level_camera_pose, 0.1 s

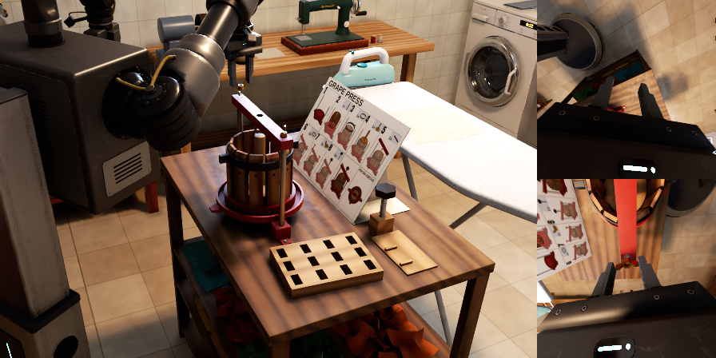R -70 539 1474, 1 100 0, -82 0 -57, 41. L -447 534 1536, 0 100 0, 28 0 96, 44. Base. Camera 1681, 0 50 87, 100 -1 0
R483635619501600500418500443041 L388633634500600500528500596044 B500500500

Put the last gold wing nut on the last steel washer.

R482636619500600500418500443031 L388634634500600500528500596044
